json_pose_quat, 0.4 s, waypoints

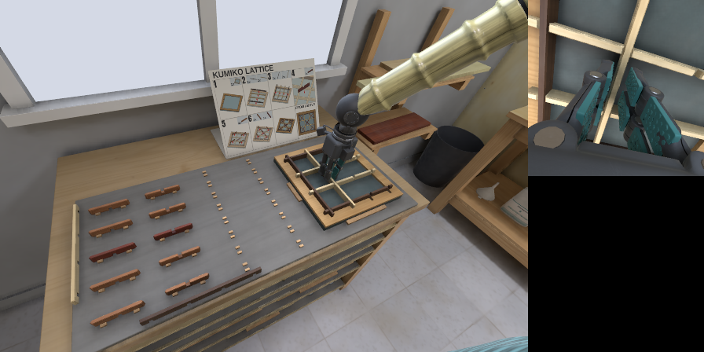R 599 -402 61, 0 1 -100, -13 -99 -1, 18. Base. Camera 268 131 621, 54 -43 -72, -55 -83 8
{"arm": {"position": [0.599, -0.402, 0.061], "rotation": [0.003, -0.998, 0.067, -0.002], "gripper": 0.018}, "base": [0.000, 0.000, 0.000]}

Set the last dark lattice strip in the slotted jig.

{"arm": {"position": [0.588, -0.360, 0.092], "rotation": [0.000, -1.000, 0.003, -0.002], "gripper": 0.030}, "base": [0.000, 0.000, -0.001]}
